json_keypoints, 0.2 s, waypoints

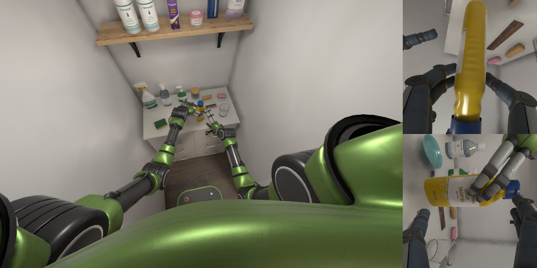R 599 -155 185, 93 32 -16, 15 5 99, 126, tips 0 -75 146, 12 74 147, -12 74 147. L 665 -116 196, 24 -71 -67, 95 32 0, 37, tips 0 28 145, 12 -26 147, -12 -26 147. Camera 96 -13 962, 44 -9 -89, -20 -98 0
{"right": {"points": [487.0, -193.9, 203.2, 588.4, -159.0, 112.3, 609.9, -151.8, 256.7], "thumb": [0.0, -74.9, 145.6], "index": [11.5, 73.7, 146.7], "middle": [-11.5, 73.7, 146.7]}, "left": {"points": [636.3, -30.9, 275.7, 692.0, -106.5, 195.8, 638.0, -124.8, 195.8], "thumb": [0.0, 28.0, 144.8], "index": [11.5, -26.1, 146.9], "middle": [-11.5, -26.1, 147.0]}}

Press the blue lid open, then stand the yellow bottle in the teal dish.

{"right": {"points": [497.1, -188.0, 187.3, 605.0, -151.4, 105.1, 616.1, -148.6, 250.8], "thumb": [0.0, -74.8, 145.6], "index": [11.5, 73.6, 146.8], "middle": [-11.5, 73.6, 146.8]}, "left": {"points": [635.9, -30.7, 276.2, 684.8, -108.6, 196.4, 644.7, -122.2, 196.3], "thumb": [0.0, 5.7, 137.0], "index": [11.5, -7.7, 141.0], "middle": [-11.5, -7.7, 141.0]}}
